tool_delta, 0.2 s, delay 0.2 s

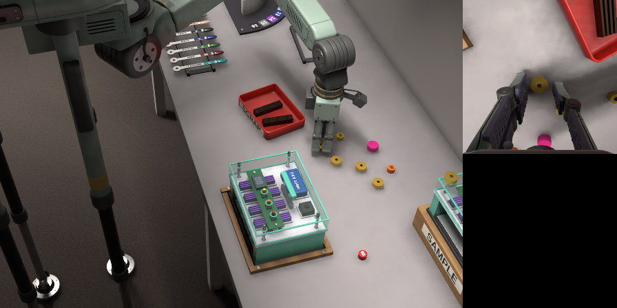R 213 1100 1086, 0 100 0, 10 0 99, 36. Base. Camera 1135, 0 73 68, 100 0 0

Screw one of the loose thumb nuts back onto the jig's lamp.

R500500513500500500500 B500500500
